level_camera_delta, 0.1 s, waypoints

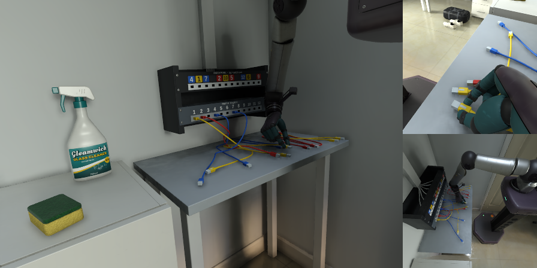R 291 218 763, 33 86 -40, -79 1 -61, 2, tips 18 34 124, 16 58 126, 7 45 63, -10 42 56, -22 41 51. Base. Camera 1031, -2 20 98, 100 8 0

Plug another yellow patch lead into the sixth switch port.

R497465502495508497498t499511497i502488496m500499500r500500500l501499501 B500501500
